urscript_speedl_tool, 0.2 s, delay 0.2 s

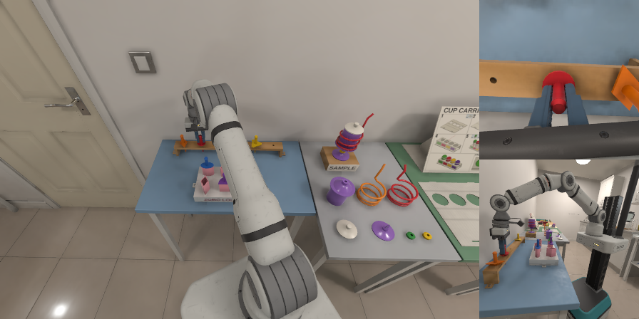R -187 680 753, 0 100 0, -99 0 -11, 15. Base. Head -25 48. Camera 768, 0 74 68, 100 0 0

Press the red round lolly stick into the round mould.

speedl(in_tool([0.026, -0.026, -0.186, 0.00, 0.00, 0.00]), a=5)
rq_move(236)
set_base([0.000, 0.000, 0.00])
set_head([0.00, 0.00])
